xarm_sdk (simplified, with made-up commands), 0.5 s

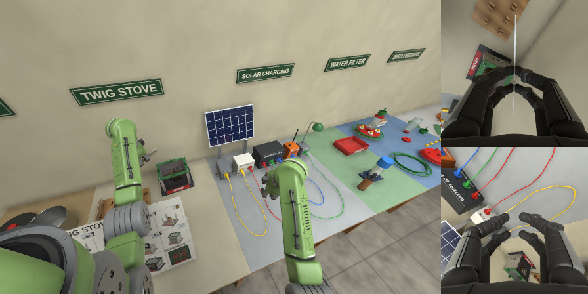R 544 -115 221, 41 7 -91, -91 9 -41, 15, tips 18 -16 146, 18 16 146, -18 15 147, -18 -16 147. L 566 488 249, 27 20 -94, 42 86 30, 0, tips 18 5 145, 18 -6 146, -18 -6 145, -18 6 145. Base. Camera 115 16 819, 73 13 -67, 18 -98 0
right.set_servo_cartesian([543.6, -114.8, 221.1, -155.9, 6.0, -93.1])
right.set_gripper_position(102)
right.move_thumb(18.1, -15.5, 146.1)
right.move_index(18.4, 15.6, 146.4)
right.move_middle(-18.4, 15.4, 146.6)
right.move_ring(-18.4, -15.7, 146.6)
left.set_servo_cartesian([565.6, 488.3, 249.1, 162.6, 8.4, 151.6])
left.set_gripper_position(0)
left.move_thumb(18.0, 5.4, 145.4)
left.move_index(18.4, -6.0, 145.6)
left.move_middle(-18.4, -5.8, 145.4)
left.move_ring(-18.4, 5.5, 145.4)
base.move(0.0, 0.0, 0.0)

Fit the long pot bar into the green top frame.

right.set_servo_cartesian([543.7, -115.0, 221.0, -155.8, 6.1, -93.0])
right.set_gripper_position(105)
right.move_thumb(18.1, -15.3, 145.7)
right.move_index(18.4, 16.1, 146.1)
right.move_middle(-18.4, 15.6, 146.6)
right.move_ring(-18.4, -15.6, 146.7)
left.set_servo_cartesian([621.1, 420.6, 227.1, 170.7, 2.0, 132.9])
left.set_gripper_position(1)
left.move_thumb(18.1, -19.1, 129.9)
left.move_index(18.4, 28.6, 121.1)
left.move_middle(-18.4, 28.7, 121.0)
left.move_ring(-18.4, -28.8, 121.0)
base.move(0.1, 0.1, 0.0)
